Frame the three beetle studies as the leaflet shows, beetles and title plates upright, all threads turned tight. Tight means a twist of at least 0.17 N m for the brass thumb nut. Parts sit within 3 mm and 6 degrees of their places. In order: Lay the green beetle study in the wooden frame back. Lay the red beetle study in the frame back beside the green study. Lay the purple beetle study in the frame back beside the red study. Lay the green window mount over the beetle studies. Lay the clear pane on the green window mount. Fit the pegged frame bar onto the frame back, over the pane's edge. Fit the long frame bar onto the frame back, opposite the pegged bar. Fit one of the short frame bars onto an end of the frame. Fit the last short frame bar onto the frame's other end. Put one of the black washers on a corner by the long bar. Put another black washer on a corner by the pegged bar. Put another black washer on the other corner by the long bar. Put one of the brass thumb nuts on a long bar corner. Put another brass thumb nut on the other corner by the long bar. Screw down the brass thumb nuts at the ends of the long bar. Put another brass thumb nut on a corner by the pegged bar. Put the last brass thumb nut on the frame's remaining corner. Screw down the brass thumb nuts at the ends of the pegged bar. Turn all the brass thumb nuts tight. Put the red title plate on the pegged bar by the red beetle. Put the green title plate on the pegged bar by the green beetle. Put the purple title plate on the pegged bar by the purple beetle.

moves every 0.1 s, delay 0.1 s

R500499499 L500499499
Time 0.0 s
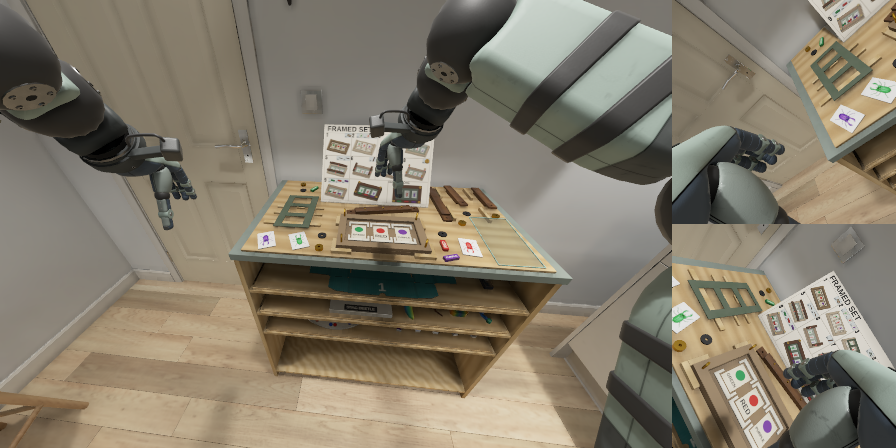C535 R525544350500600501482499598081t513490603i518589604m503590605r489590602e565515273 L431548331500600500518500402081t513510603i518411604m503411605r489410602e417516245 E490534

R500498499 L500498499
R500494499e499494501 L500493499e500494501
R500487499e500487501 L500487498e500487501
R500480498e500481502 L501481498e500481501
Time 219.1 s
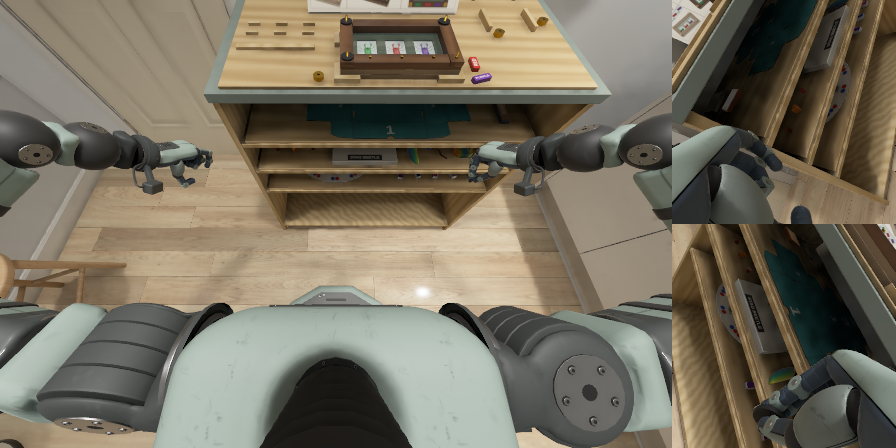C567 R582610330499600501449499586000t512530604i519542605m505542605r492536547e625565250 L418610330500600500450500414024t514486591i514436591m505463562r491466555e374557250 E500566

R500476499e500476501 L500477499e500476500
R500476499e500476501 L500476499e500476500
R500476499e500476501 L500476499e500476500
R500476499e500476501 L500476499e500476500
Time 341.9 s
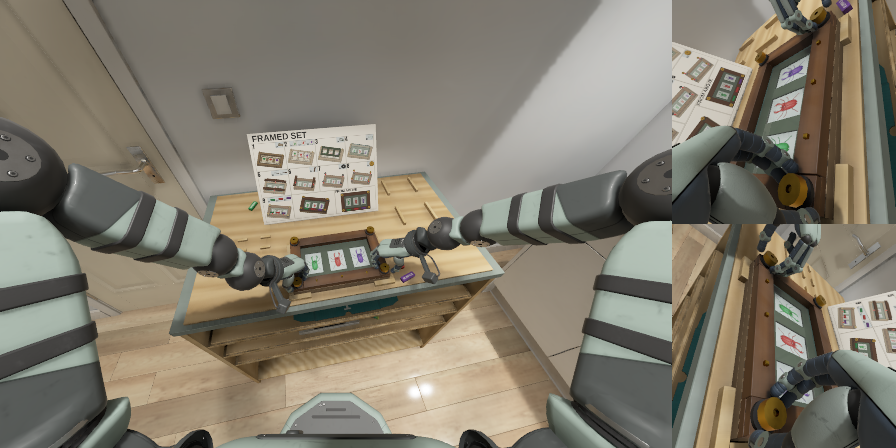C548 R533632331500600500409500541031t513518604i520561605m505561606r492534555e579531285 L473633320500600500444500417032t512483604i520440605m505439605r492466555e432522283 E500547

R500500499500463500500 L501500500500461500500e556499500
R501500499500460500500 L501500500500458500500i501498500e542508505
R499499499500458500500 L500499501501455500500e538512505
R498499499500468500500 L498499501501464500500
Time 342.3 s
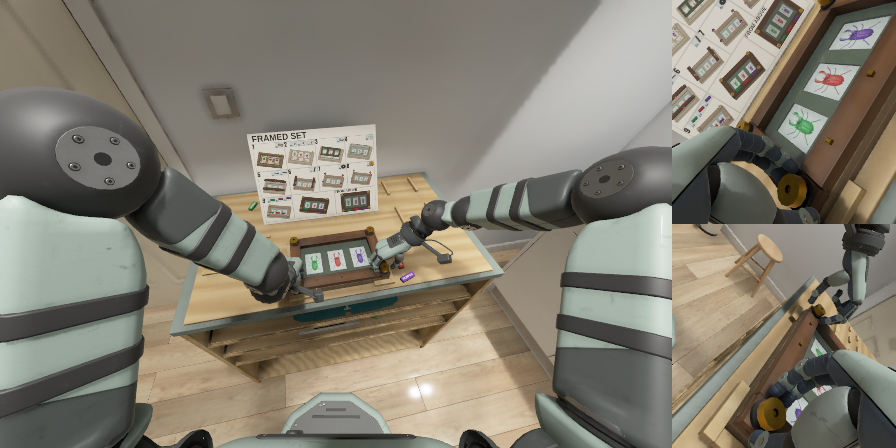C548 R533632331500600501401500487031t513518604i520561605m505561606r492534555e573536291 L474633320500600500497500400032t512483604i520440605m505439605r492466555e454521283 E500547

R499499498500485500500 L498499500501482500500
R500499497500496500500 Li499501500
hold
R499499499
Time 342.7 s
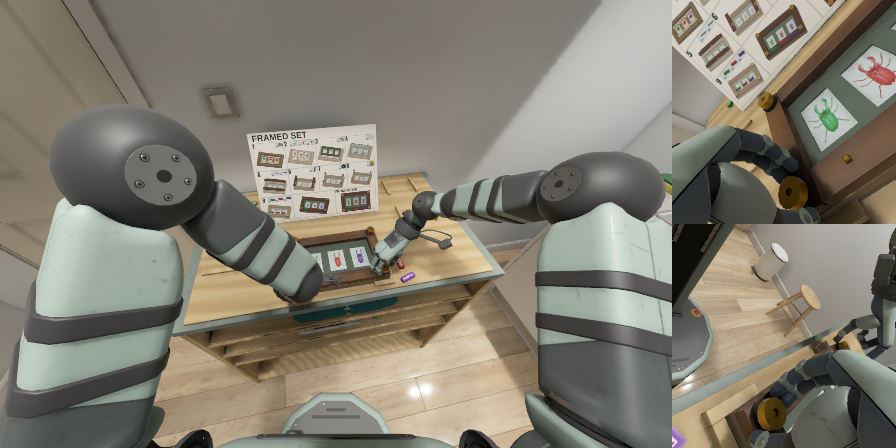C548 R533632330500600501413500452031t513518604i520561605m505561606r492534555e569538293 L474633320500600501537500407032t512483604i520438605m505439605r492466555e463523282 E500547

hold
Rt500502500i500498500m500497500 Lt500498500i500502500m500502500
R499499499500501500500t500505500i500495500m500494500 L499500499500501500500t500494500i500505500m500505500
R499499499500502500500t500508500i500492500 L499500499500502500500t500491500
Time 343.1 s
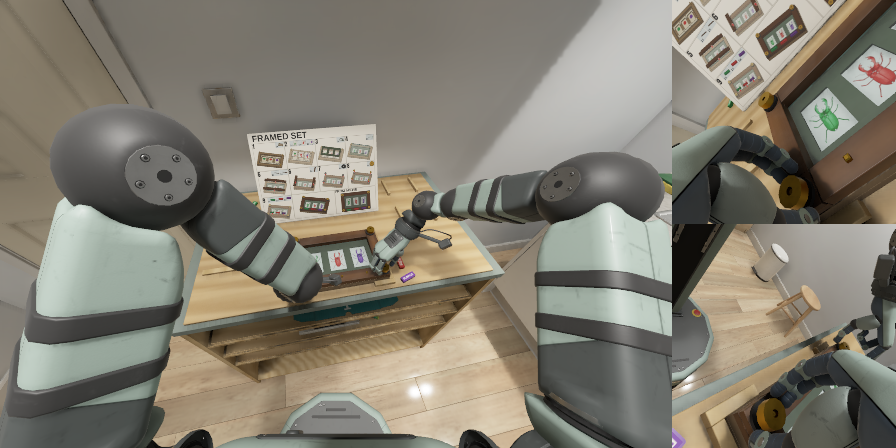C548 R533632331500600501413500452031t513518604i520561605m505561606r492534555e569538294 L474633320500600501537500407031t512483604i520439605m505439605r492466555e463523282 E500547

R499499499500503500500t500504500i500496500m500494499 L500499499500503500500t500496500i500505500m500505500
R499499498500506500500t500503500i500495500m500495500 L500499499500505500500t500501500i500505500m500505500
R499499498500511500500t500503499i500499499m500498499 L499499499500511500500m500505500
R500500499500518500500t501511497i500495499m500495498r500500498 L499500499500519500500t501492498i500502499m500502499r500500499
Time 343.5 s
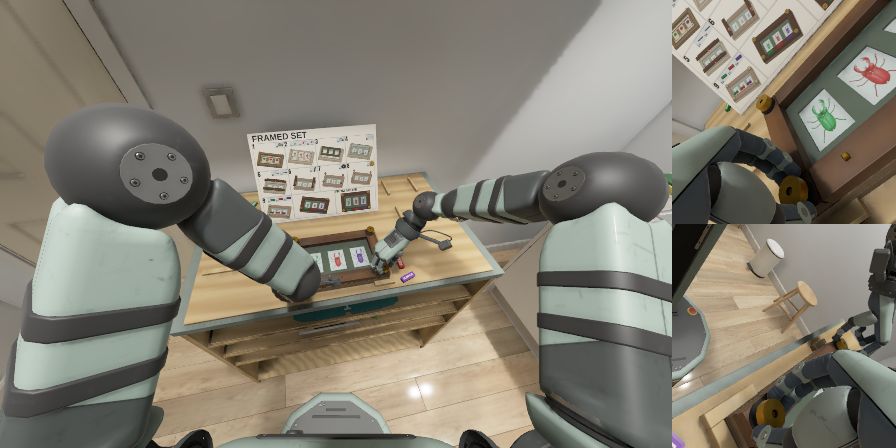C548 R533632331500600500410500456020t513522604i520555605m505555606r492534555e570538293 L474633320500600501532500405022t512479605i520445605m505444605r492466555e462523283 E500547

R500500499500527499500t502518494i499493497m500492496 L499500498500529500500t501483496i499505498m500505497r500500497
R499499499500535499500t503518494i499492498m499491496r500500498 L499500497500537500500t502478493i499507497m500507496e456496501
R499499499500538500500t503518495i499491498m499489496r500500498 L498500498500540499500t501481494e460494496
R499499499500538500500i499492498r500500498 L498500499500541500500i499509497m500510496r500500498e462497497
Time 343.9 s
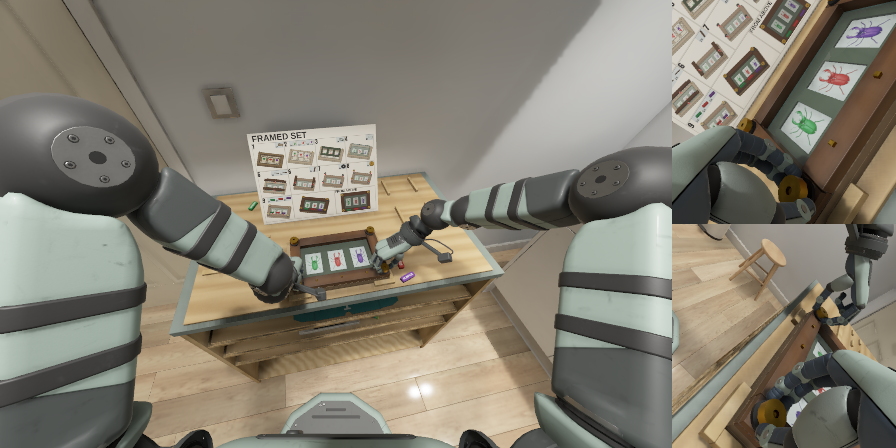C548 R533632330501600500400501491017t511525604i520553605m506555605r492534553e575534289 L474633320500600500494500400017t514476604i519447605m505445605r492466553e449521283 E500547

R499500499500538500500t505518494r500500498 L498500499500542500500t499483495r500500498e453506501
R499500499500540499500r500500498 L498500500499544499500r500500498
R499500499500542499500 L498500500499547499500t498483494r500500498
R499500499500544499500t508517494r500500498 L498500499500549499500
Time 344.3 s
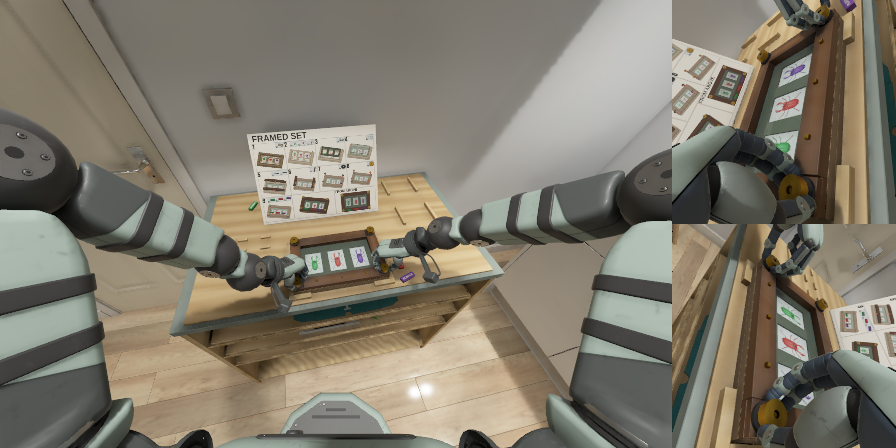C548 R533632330500600500408500539016t509525604i521552605m505555605r492534551e579530284 L473633320500600500445500416016t515475604i520447605m505445605r492466551e430523283 E500547

R500500500500545499500 L498500500500549500500t497483494r500500498
R501500500500545499500t512517494m500488495r500501498 L499500499500549500500
R501499500501539500500 L499500498499542500500t492484494r500499498
R500499499501522500500t513517494i497492497r500501498 L499500497499524500500i499508498m501507497
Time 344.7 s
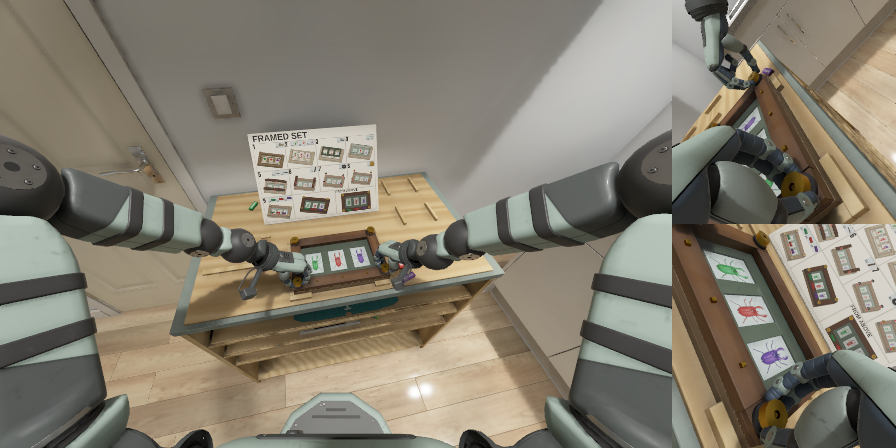C548 R533632330501600499456501590015t507526603i521553605m505555605r492534549e571524282 L473633321501600500402501479016t520475604i520447605m504447605r492466549e424528285 E500547

R499499498 Lt488484494
Rt515518494i497491497m499490496r500501499 L500500495500502501500
Lt486484494r500499499
hold
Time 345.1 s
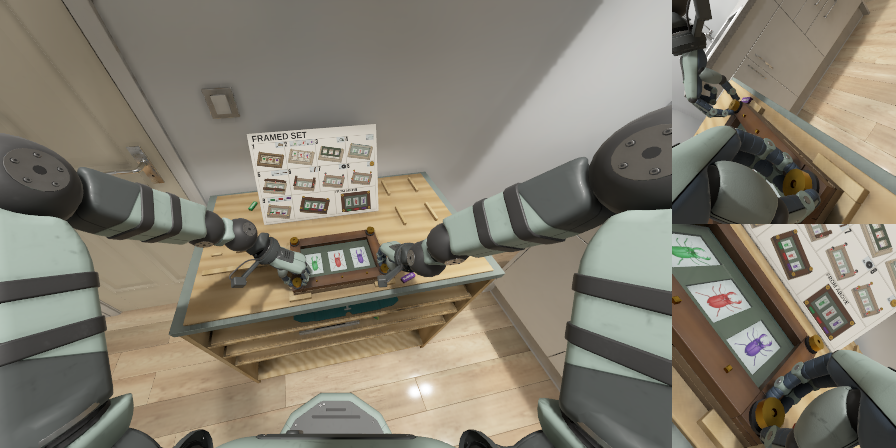C548 R533632330501600500474500597015t507526603i521553605m506554605r492535547e564522282 L473633321501600501400501499015t521474604i520445605m504448605r492465548e425530286 E500547

hold
R498499498500518500500t516521492i497488496m499489495 L500501496499519501500t486480492i499513496m501508496
R498499498500533500500t516524490i497487495m499488494 L499501497499533501500t497476490i498517494m500512494
R497499498500526500500i497486495 L499501498499526500500t501477490
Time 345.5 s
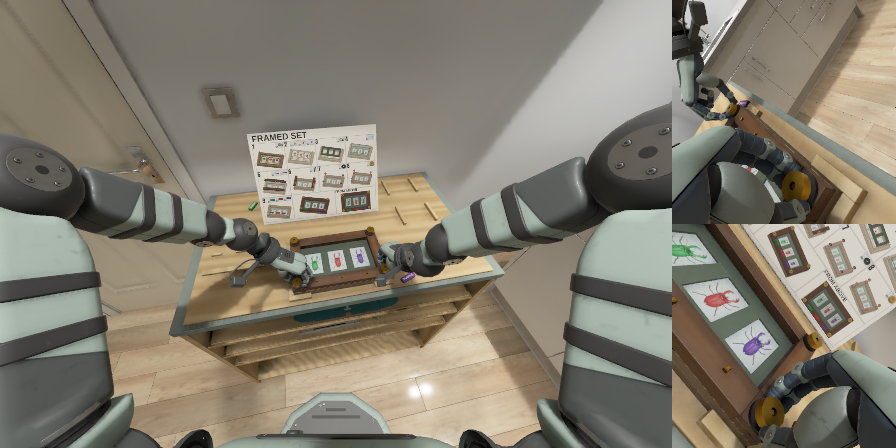C548 R533632330501600500482500598015t509526603i521554605m506553605r492536547e560522283 L473633320501600501400501508015t508473603i520445605m505447605r492464547e425530288 E500547

Rt516523490m499490496 Lt505481493i497518494m500512495
R495499498500503501500i497485494m499494498 L497500495499502501500t508486495i497516494m500509496
Lt512489497i498512496m500505498
Ri498484494m500499500 Lt510497500i499508497m500502499
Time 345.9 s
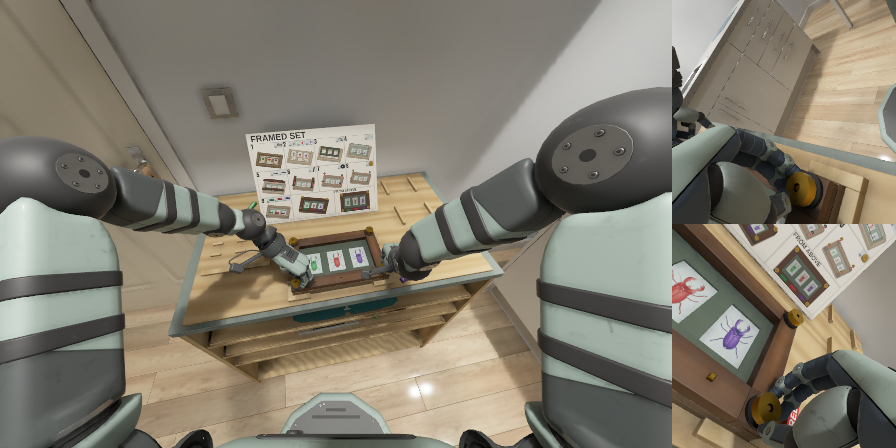C548 R533632330501600500505500600011t511527603i520555605m505548603r492536547e550521282 L474633320501600500405501531000t503459598i520449605m505454602r492464547e428532290 E500547

Rt510516494i499488496 Lt509499501i499507498m500501500
R493499499500499501500t504505499i500496499 Lt508504503i499504499m500498501r500500502
R493499498500498501500t500499500i499500500 L494501495499498501500t508515505i499497500m500490502r500502505
Ri499501500m500501500 Lt508521505i500492500m500486502r500501506
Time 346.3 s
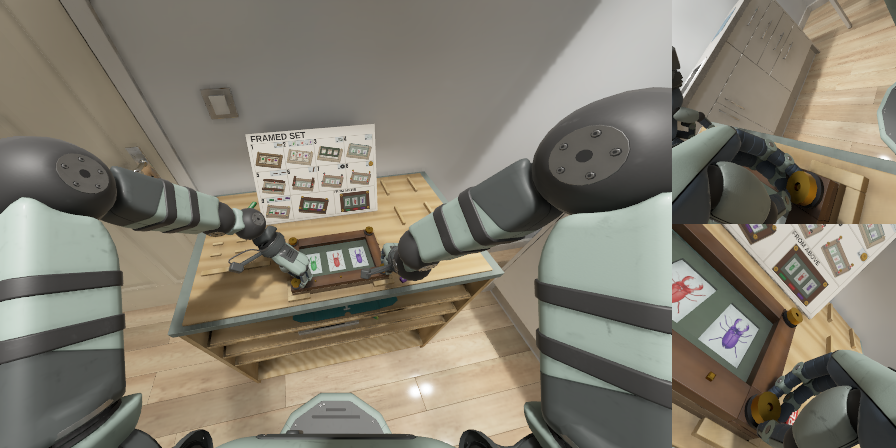C548 R533632330501600500506500600011t511527603i520555605m504546602r492536547e550521282 L473633321501600500405501531000t503460599i520448605m505453603r492464547e428532290 E500547

R493499498499498501500 L494502496499498501500t510523505i500491500r500500506
Rt502499500i500501500m500502500 L493502496499497501500t511525505m500493501r500501505
R493499499500496501500t502497500i500503500m500504500 L497501497500496500500t512517502i500497500r500501503
R493499499500490501500t502492501i500506500m500511501r500499502 L499499499501490500500t503504500
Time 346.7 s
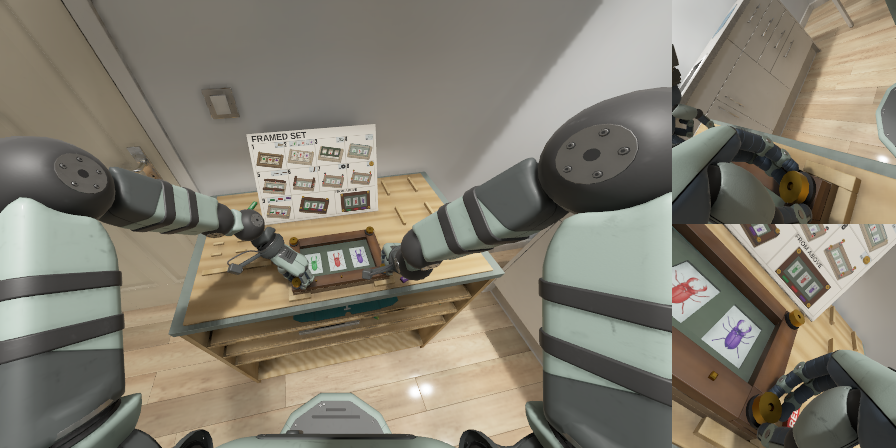C548 R534632330501600500504500600014t510526603i519557606m504547603r492536547e551521282 L472633320500600499404501530025t509478604i520440605m505441605r492465553e428532290 E500547

R493499500500483501500t502492501i500506500m501514502r500498505 L500499499500484500500t499498500
R493499500500476501500t501495501m501517503r500498506 L499500499500477500500t497495500
R497500500500471500500i501500500m502513502r500499505 L499500499500472500500
R500500499500469501500i500498500m501503501r500500504 L500500499500469501500
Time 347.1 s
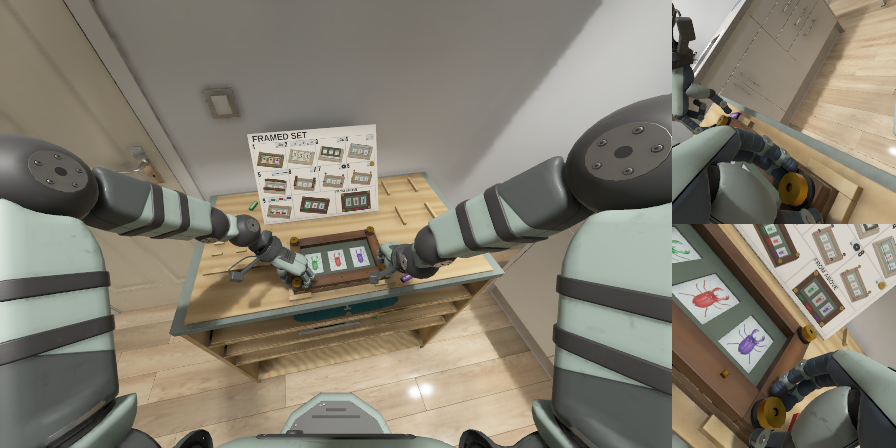C548 R533632330501600500482500598031t513518604i519564606m504560604r492534551e560522283 L473633320501600500400501508033t513485604i520439605m505439605r492466555e426531288 E500547

R501499499500470501500i500497500m501497500 L501500498500471501500t500499500
R501499499500481501500m500495500 L501500499501482500500
R500500500500493500500 L500500499500493500500
R499500500
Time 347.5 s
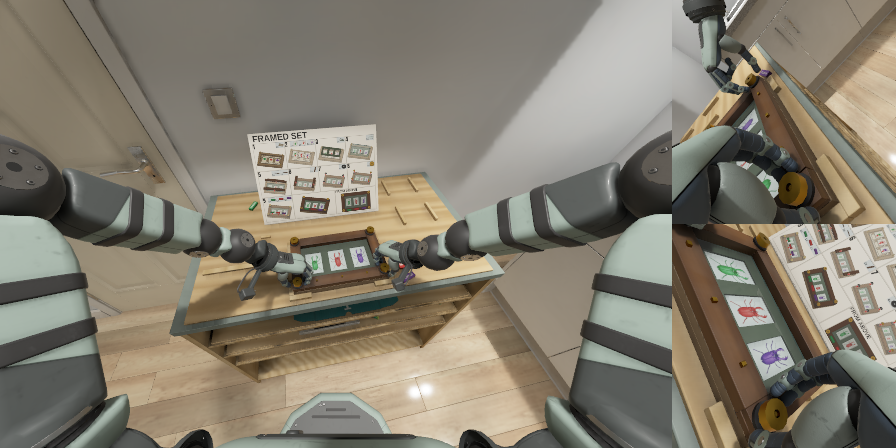C548 R533632330500600500448500585032t513518604i520562606m505563605r492534555e573525283 L473633320500600500404500472032t513483605i520439605m505439605r492466555e423528285 E500547

L499500499500500500500m500499500
R500499498500500500500
hold
hold
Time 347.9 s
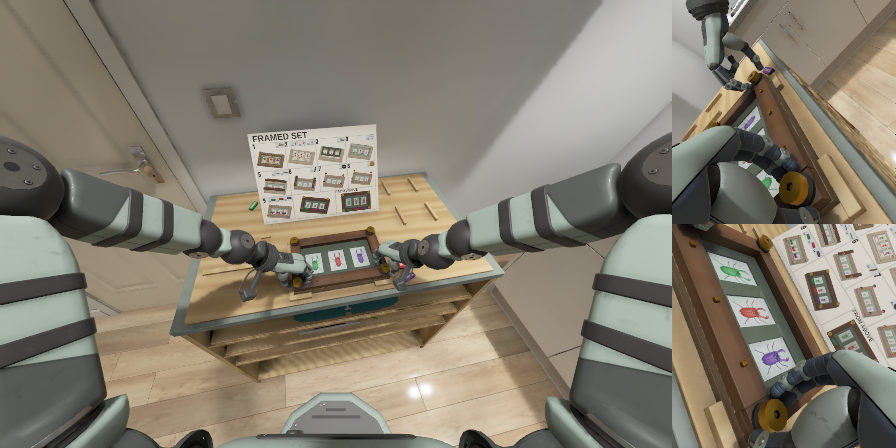C548 R533632330500600500446500584031t513518604i520561606m505561605r492534555e574525282 L473633320501600500405501469032t513483605i520439605m505439605r492466555e424528285 E500547

hold
hold
R501500499 L501499498
hold
hold
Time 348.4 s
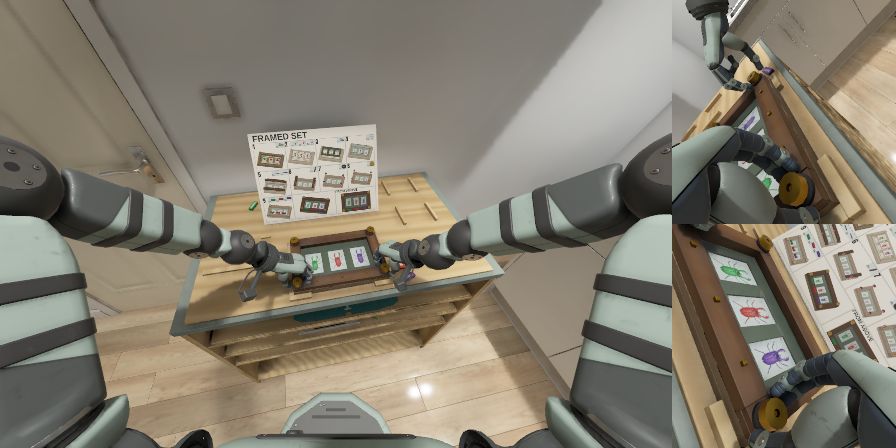C548 R533632330500600500446500584031t513518604i520561606m505561605r492534555e574525282 L473633320501600500405501469032t513483605i520439605m505439605r492466555e424528285 E500547

hold
Rt500501500i500497500m500499500 L500500499500501500500t500498500i500501500m500502500
R500499499500501500500t500504500i500494500m500495500 Lt500495500i500505500m500505500
R500499500500503500500 L499499499500503500500t500495500i500508500
R500499499500505500500t500505500i500494500m500495500 L499499499500505500500t500495500i500504500m500505500
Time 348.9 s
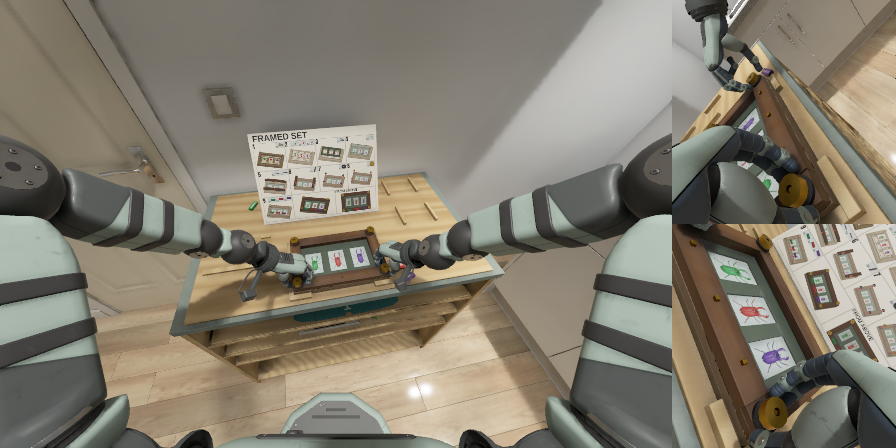C548 R533632330500600500446500584028t513519604i520559606m505560605r492534555e574525282 L474633320501600500405501470029t513481605i520440605m505440605r492466555e424528285 E500547

R499499499500509500500t500504500i500499500m500495500 L500500500500509500500t500495500i500505500m500505500
R500499499500514500500t500504500m500499500 L500500500500514500500t500496500i499500500m500505500
R500500499500526499500t500504500 L500500499500526500500t500493498i499504499m500503499
R500500499500534499500t501514496i499490497m500493497r500500499 L499500499500534500500r500500499
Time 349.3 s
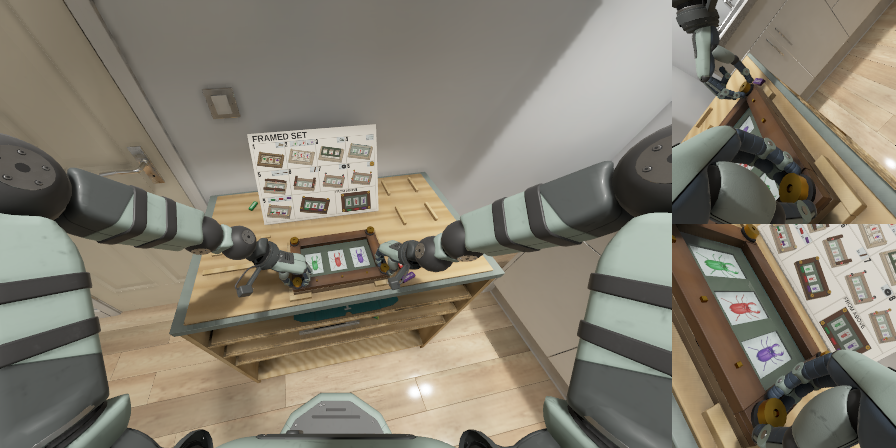C548 R533632331500600500458500591021t513523605i520556606m505556606r492534555e570524283 L473633320501600500402501483021t513477605i520445606m505445606r492466555e424529286 E500547

R499499499501525500500t503527489i498482494m499485494r500500497 L499500499500525500500t499490497i500507498m500504498r500500498
Rt505530485i497480493m499483492 L499500498500510500500
Rt505524490i498487495m499487494 L500500498500502500500t498491498i499509498m500506498r500500498
R501499499500501500500t505522491i498488496r500500498 Lt498490498i499510498r500499498
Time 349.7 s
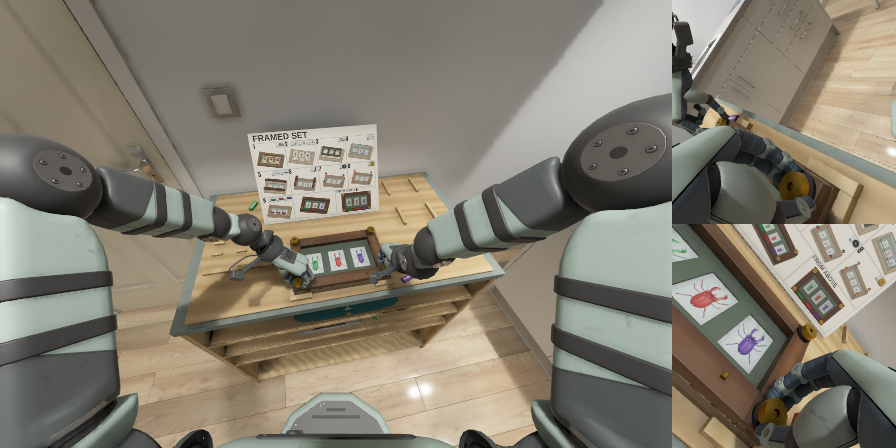C548 R533632330500600500489500599016t511525604i520553605m505555605r492534553e558521283 L474633320501600500401501516018t514475604i520444605m505445605r492466554e428531288 E500547

Rt505524490i498487495m500486494r500500498 Lt498489497m500506498
Rt505526489i497486495r500500498 Lt498487496m500506498
R501499499500502500500m500486494r500500498 L499500498500502500500
R500499499500517500500r500500498 L499500498500517500500t498485495i498510497m500507497r500500499
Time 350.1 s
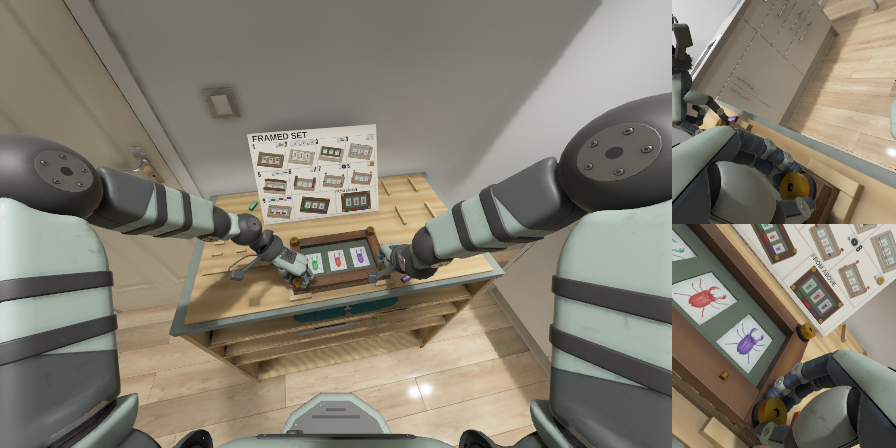C548 R533632330500600500490500600016t512525604i520553605m505555605r492534551e557521283 L473633320501600500401501516018t514475604i521445606m505446605r492465552e428531289 E500547

R500499498500531499500t505525489m500487494r500501498 L500500498500530500500t498484495i498511497m500508497
R500498499500525499500t506524490i498487495r500501498 L499500498499524500500t498484494i498512496
Rt509523491i498488496 Lt496482494m501508497r500500499
R502498498t511522491i498489496r500501499 L499501497500502501500i498513496m501509496r500500498
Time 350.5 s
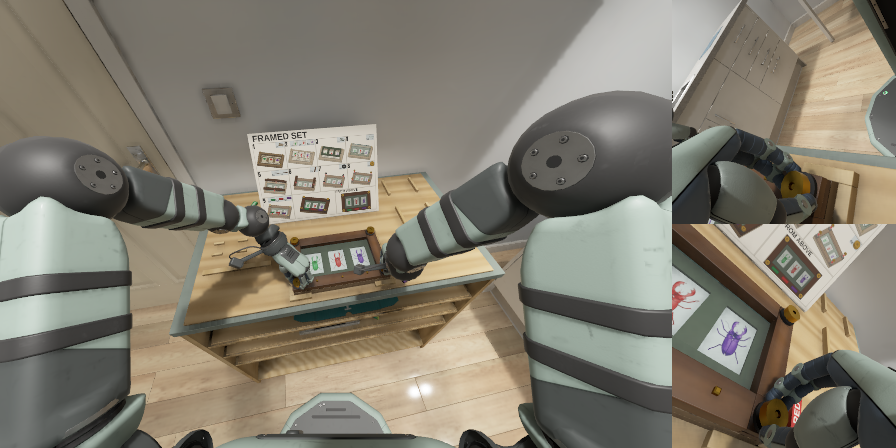C548 R533633330500600500519500598016t508526604i520552605m505555605r492535548e546521282 L474633320501600500410501544016t517474604i520445606m504446605r492465551e433533291 E500547

Rt511522492i498490497r500501499 Lt494482493i498514495m501510495
Rt511521492m499488495 Lt494480492r500499498
Rt508516495i498492498m499491497 L499500497500503501500t494479491i498514495m501511495
Rt502505499i499497499m500497499 L499500498500517501500t494478491i498514495
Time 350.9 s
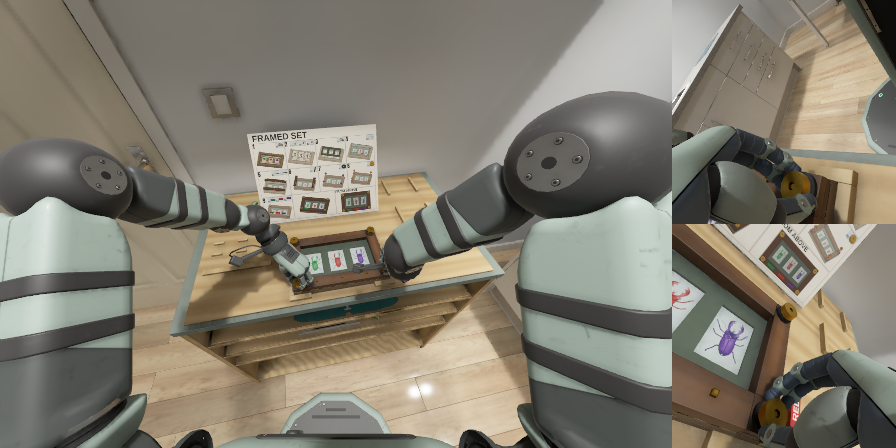C548 R533632330500600500520500598016t509526604i521552605m506555605r492536547e545521282 L473633320501600500411501545016t516474604i520445605m504446605r492465549e432534292 E500547

R501499499500500500500t499500500i499500500m501500500 L499501498500530501500t494477491i497515495m501512495
Rt499499500i499501500m500501500r500499501 L499501497499525501500t493477490i497517494m501512494r500500499
Rm500501500
Rt501500500i500501500m500502500 Lt491476489
